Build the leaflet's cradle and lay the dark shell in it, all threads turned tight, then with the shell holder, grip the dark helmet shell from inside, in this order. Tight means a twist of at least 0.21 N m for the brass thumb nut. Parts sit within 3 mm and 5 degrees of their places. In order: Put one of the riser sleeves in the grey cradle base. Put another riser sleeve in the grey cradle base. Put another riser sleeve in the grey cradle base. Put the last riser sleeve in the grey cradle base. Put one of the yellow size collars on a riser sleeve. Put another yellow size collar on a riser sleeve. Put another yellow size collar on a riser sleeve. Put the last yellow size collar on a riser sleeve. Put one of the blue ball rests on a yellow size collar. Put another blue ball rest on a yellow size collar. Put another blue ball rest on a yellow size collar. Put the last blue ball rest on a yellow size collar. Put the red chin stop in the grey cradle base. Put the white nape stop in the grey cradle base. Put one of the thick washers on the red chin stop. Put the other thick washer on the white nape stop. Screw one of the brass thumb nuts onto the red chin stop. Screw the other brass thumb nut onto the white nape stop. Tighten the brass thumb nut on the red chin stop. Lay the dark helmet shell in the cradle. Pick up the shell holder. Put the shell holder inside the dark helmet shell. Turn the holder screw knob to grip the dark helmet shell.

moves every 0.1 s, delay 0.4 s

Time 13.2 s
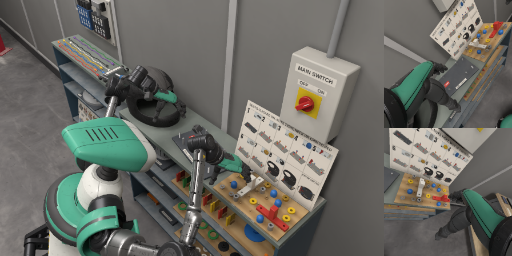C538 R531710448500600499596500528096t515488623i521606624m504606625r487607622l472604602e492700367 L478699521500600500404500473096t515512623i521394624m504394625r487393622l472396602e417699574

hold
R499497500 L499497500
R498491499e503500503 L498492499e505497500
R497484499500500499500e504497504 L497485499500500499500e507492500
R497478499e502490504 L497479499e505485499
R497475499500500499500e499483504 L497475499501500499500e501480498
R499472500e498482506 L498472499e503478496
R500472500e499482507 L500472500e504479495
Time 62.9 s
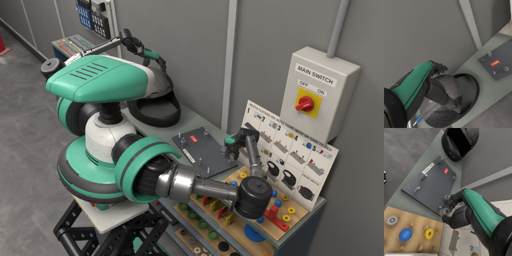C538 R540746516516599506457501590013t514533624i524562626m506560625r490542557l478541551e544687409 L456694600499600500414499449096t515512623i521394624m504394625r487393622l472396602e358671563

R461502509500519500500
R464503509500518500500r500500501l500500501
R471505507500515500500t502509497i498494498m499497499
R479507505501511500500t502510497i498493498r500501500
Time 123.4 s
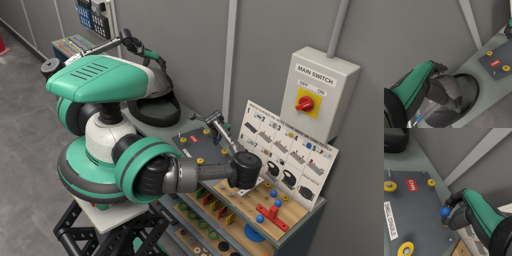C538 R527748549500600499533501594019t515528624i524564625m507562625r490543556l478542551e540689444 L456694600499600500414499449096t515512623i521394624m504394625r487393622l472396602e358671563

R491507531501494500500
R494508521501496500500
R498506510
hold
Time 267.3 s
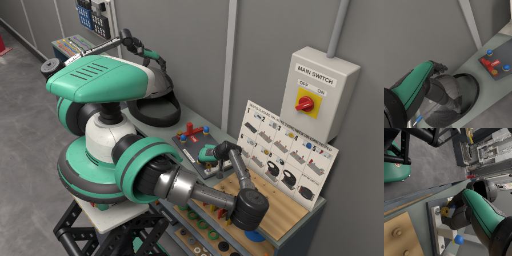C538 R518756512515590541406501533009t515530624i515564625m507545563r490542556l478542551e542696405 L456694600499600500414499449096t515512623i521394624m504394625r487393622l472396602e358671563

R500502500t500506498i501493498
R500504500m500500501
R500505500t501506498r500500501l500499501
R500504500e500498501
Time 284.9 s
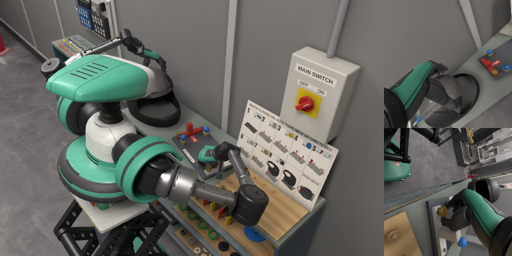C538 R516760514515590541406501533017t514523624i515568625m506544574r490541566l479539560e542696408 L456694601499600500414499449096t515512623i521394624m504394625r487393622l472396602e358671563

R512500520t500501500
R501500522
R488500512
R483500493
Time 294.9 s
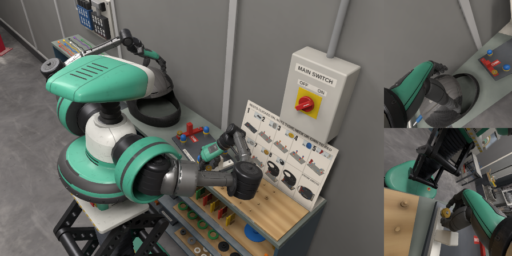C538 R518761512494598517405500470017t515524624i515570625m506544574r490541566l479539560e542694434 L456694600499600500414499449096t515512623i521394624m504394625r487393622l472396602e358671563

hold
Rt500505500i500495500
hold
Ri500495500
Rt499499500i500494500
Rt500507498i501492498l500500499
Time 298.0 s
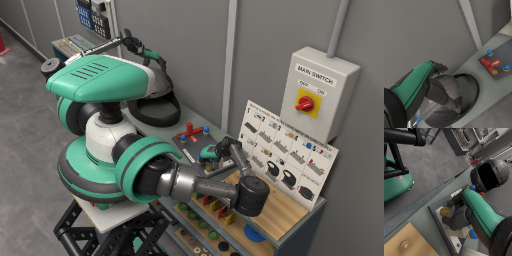C538 R518761513509599515415500553008t514530624i516562625m507545563r490543556l478542551e544692415 L456694600499600500414499449096t515512623i521394624m504394625r487393622l472396602e358671563

R497500497499506500500e501495497
R497499497499511501500
R497499497500514501500
R496500497500514501500
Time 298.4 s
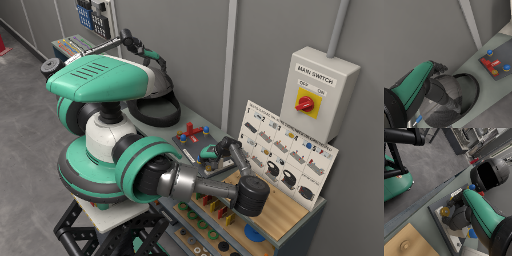C538 R518761513510598515415500553008t514530624i516562625m507545563r490543556l478542551e544692415 L456694600499600500414499449096t515512623i521394624m504394625r487393622l472396602e358671563

R496500497500509500500
hold
hold
hold
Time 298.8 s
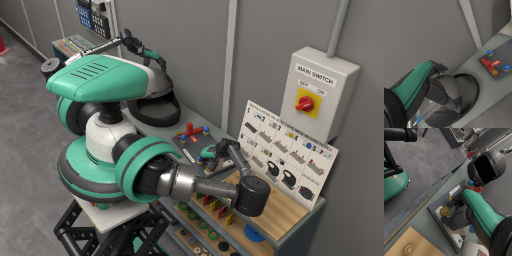C538 R519761513512598513425500566008t516530624i515562625m507545563r490543556l478542551e544690412 L456694601499600500414499449096t515512623i521394624m504394625r487393622l472396602e358671563

Rt505519494i503483494
Rt500501500i500499500
Rt500499500i500501500
Rt501499500i500501500
Rt502499499i500501499
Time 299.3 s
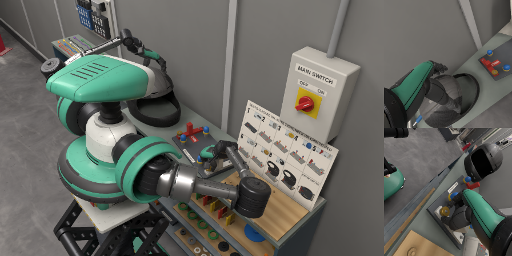C538 R519761513513598513428500570008t516530624i515562625m507545563r490543556l478542551e544690412 L456694600499600500414499449096t515512623i521394624m504394625r487393622l472396602e358671563

R498500499t502499500i500502500
Rt501496500i500505500m500499504r500499504l501498502
Rt501497500i500506500m500499506r500499503l501497503
R500499500500497500500i500503500m500500506r500498507l500498505
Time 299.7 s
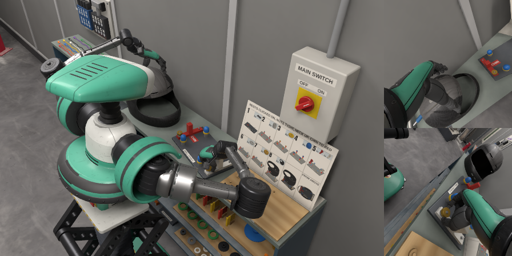C538 R518761512513598512428500570014t515526624i515565625m507545563r490543556l478542551e544690412 L456694600499600500414499449096t515512623i521394624m504394625r487393622l472396602e358671563

R500500500500490500500t499500500m500500506r500499504
R500500500500485500500t499501500m500500506l500500502
R500499499500483500500m500499504r500500502l501500502
R501499499500483500500m500500502r500500502
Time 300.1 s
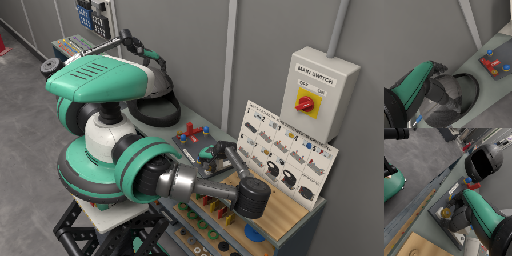C538 R518761512512598512427500568019t516523624i515571625m507544568r490541560l478539554e544690412 L456694600499600500414499449096t515512623i521394624m504394625r487393622l472396602e358671563

R500500500500483500500r500500502
R500500500499483500500m500500501r500500502l500500502e501500513
R500500500499483500500
R501499500500484500500
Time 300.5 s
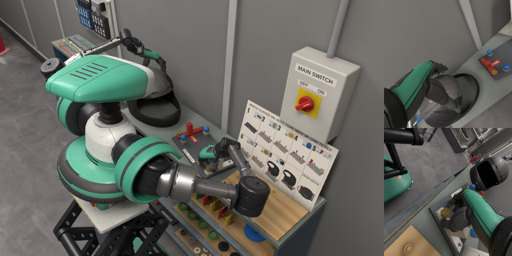C538 R518761512509598515413500550018t515523624i515570625m507543573r490541564l479539557e544692415 L456694600499600500414499449096t515512623i521394624m504394625r487393622l472396602e358671563

R500500500500484500500
R500500499500487500500
hold
hold
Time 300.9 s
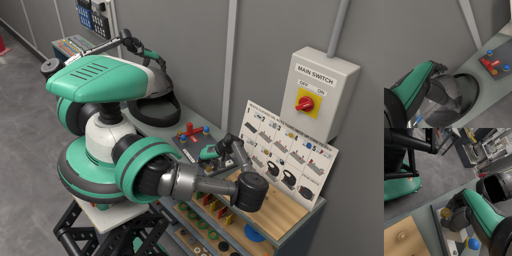C538 R518761512505598517404500527018t515523624i515570625m507543574r490541565l478539559e544693420 L456694600499600500414499449096t515512623i521394624m504394625r487393622l472396602e358671563

hold
R500499500499500500500t500504500i500497500
hold
Rt500504500i500496500
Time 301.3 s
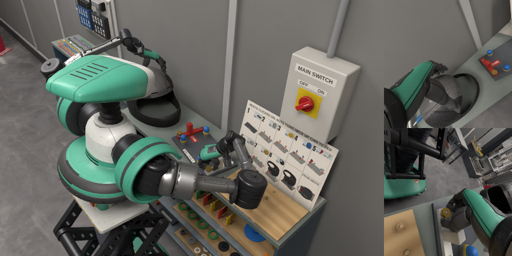C538 R518761512503598517401500516018t515523624i515570625m507543574r490541565l478539559e544693423 L456694600499600500414499449096t515512623i521394624m504394625r487393622l472396602e358671563

R500500500t500498500i500497500
Rt500498500i500496500
R500500500500501501500i500496500
R500500500500508501500i500496500
R500500500500516500500t500501500i499500500
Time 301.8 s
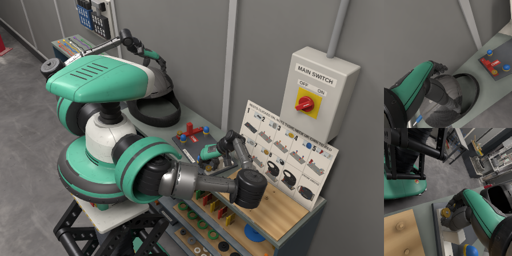C538 R518761512503599517401500516014t515525624i515566625m507543574r490541565l478539559e544693423 L456694600499600500414499449096t515512623i521394624m504394625r487393622l472396602e358671563

R500500500500519500500t501514497i502488496m500500498r500500499l501500499
R500499500500519500500t502527492i504476491m500500497r500500497l501500497e501494487
R500499500500512500500t504536485i507466483m500500497
Rm500500497r500500497l501500497
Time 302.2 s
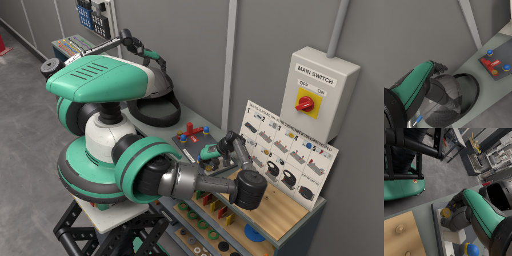C538 R518761512504599516404500527015t515524624i515564625m507543574r490541566l478539559e544693421 L456694600499600500414499449096t515512623i521394624m504394625r487393622l472396602e358671563

R500499500501501500500t506536485i507466483m500500497r500500497l501501498
Rm500500497l501501498
Rm500500497r500500497l500500498
hold
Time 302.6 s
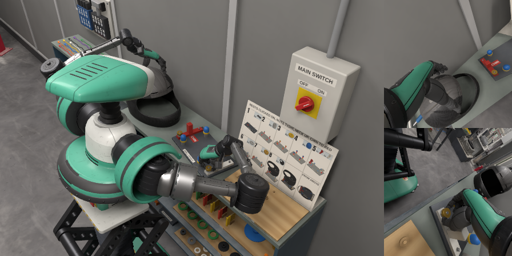C538 R518761512507599515410500543010t513528624i515562625m507543571r490541562l479539556e544692417 L456694600499600500414499449096t515512623i521394624m504394625r487393622l472396602e358671563

Rm500500497r500501497l500500498
R500499500500503500500
R500499500500509500500t507536484m500500497r500501498
R500499500500513500500m500501498r500501498l500501499
R500499500500514500500
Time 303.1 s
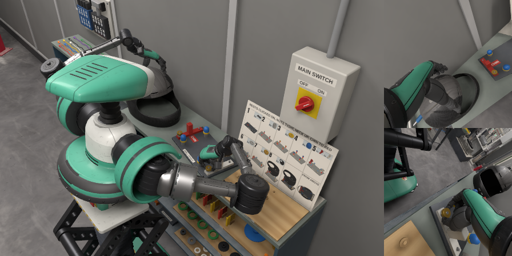C538 R518761512507599515410500544010t513528624i516562625m507544567r490541559l479539553e544692417 L456694600499600500414499449096t515512623i521394624m504394625r487393622l472396602e358671563

R500499500500511500500
R500499500500506500500
Rm500501499r499501499l500501499
hold
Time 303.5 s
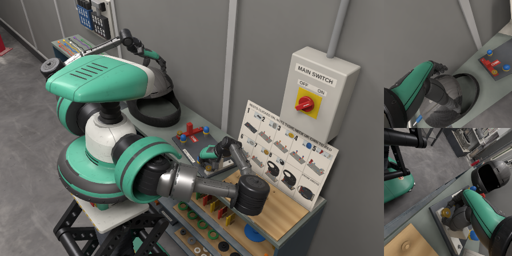C538 R518761512509599514417500555010t514528624i516562625m507544564r490542557l479540552e544691414 L456694600499600500414499449096t515512623i521394624m504394625r487393622l472396602e358671563

hold
hold
hold
hold
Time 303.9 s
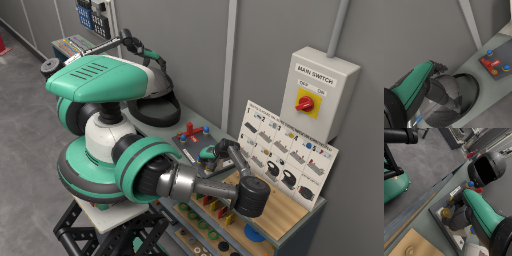C538 R518761512510599513421500561011t514528624i516562625m507545563r490543555l478542550e544691413 L456694600499600500414499449096t515512623i521394624m504394625r487393622l472396602e358671563

hold
R500499500500506499500
R500498500500511500500t508536484i507467483
R500498500500509500500
R500499500500504500500
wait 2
Rt504519494i503482493
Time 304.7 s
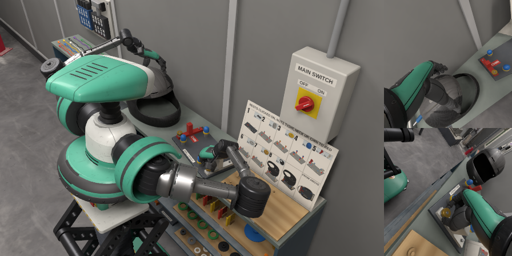C538 R518761512511599512427500568010t514528624i515562625m507545563r490543555l478542550e544690412 L456694600499600500414499449096t515512623i521394624m504394625r487393622l472396602e358671563

Rt501500500i500499500
Rt500499500i500501500
Rt500499500i500501500
Rt500499500i500502500
Rt500498500i500502500
Rt501496500i500505500m500499504r500499504l500499503
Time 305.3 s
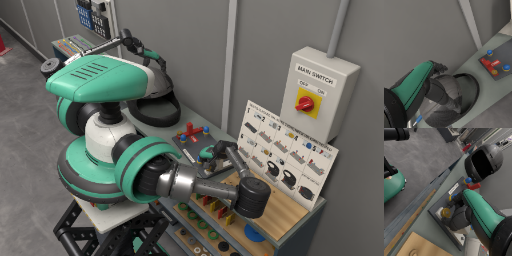C538 R518761512511599512428500569013t514526624i515563625m507545563r490543555l478542550e544690412 L456694600499600500414499449096t515512623i521394624m504394625r487393622l472396602e358671563

Rt501498500i500504500m500498507
Rt501500500m499498507r500498507l501498506
Rm499499507r500499503l501499503
R500500500500496500500r500500502
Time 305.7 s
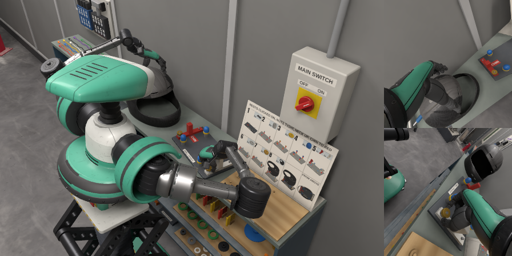C538 R518761512511599512428500569017t514524624i515567625m507545563r490543556l478541551e544690412 L456694600499600500414499449096t515512623i521394624m504394625r487393622l472396602e358671563

R500500499500490500500m500500502r500500502l500500502
R500499500500485500500m500501502e501500508
R500499500500483500500r500500502
R501500500500483500500r500500502l501500502
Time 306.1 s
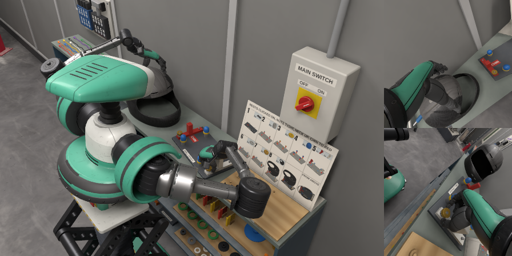C538 R518761512511599512427500568018t515523624i515570625m506543572r490541562l478540556e544690412 L456694600499600500414499449096t515512623i521394624m504394625r487393622l472396602e358671563

R500500499500483500500
R500500499500483500500
R500499500500483500500r500499501
R500500500500484500500
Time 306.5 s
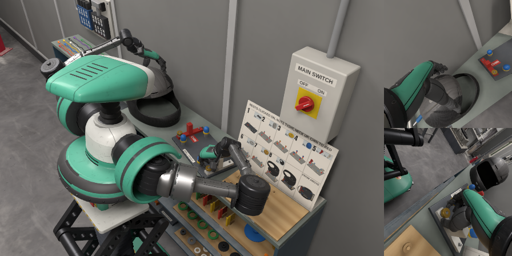C538 R518761512508599515413500550018t515524624i515570625m506544574r490541564l478539558e544691416 L456694600499600500414499449096t515512623i521394624m504394625r487393622l472396602e358671563

R500500500500484500500
R500500500499487500500
R500499500499493500500
hold
